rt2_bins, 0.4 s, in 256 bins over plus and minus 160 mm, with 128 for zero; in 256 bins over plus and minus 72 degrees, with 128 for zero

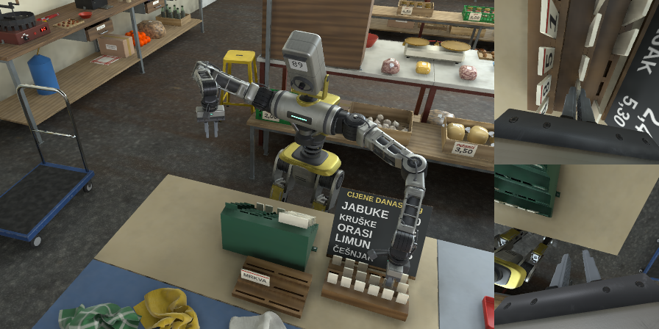R 371 -269 374, 1 0 -100, 69 -73 1, 24. L 417 562 68, 0 0 -100, -97 -24 0, 5. Base. Camera 1429 650 1235, -66 -46 -59, -57 82 0

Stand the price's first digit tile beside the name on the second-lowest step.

0 128 128 128 128 128 128 200 128 128 139 128 128 128 255 128 128 128
